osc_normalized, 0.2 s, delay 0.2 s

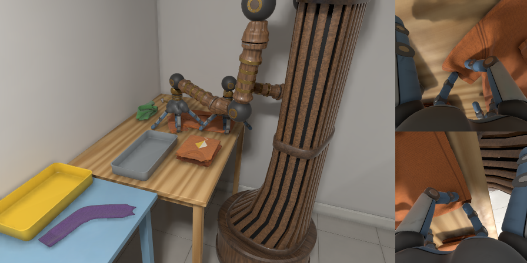R 307 54 816, 1 0 -100, -69 73 -1, 21, tips 0 -22 176, 143 0 160, 0 19 175, -143 0 160. L 535 211 818, 0 -1 -100, 76 -65 1, 30, tips 0 25 178, 142 0 161, 0 -25 178, -146 0 158. Base. Camera -483 1291 1580, 55 -69 -47, -77 -63 2

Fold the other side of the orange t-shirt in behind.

[-0.001, 0.001, -0.008, 0.000, 0.000, 0.000, 0.92, 0.000, -0.005, 0.010, -0.033, 0.000, 0.019, 0.000, 0.015, 0.019, 0.032, 0.000, 0.017, 0.000, 0.000, 0.000, 0.000, 0.000, 0.000, 0.94, 0.000, 0.001, 0.008, -0.031, 0.000, 0.024, 0.000, -0.007, 0.009, 0.036, 0.000, 0.027, 0.000, 0.000, 0.000]
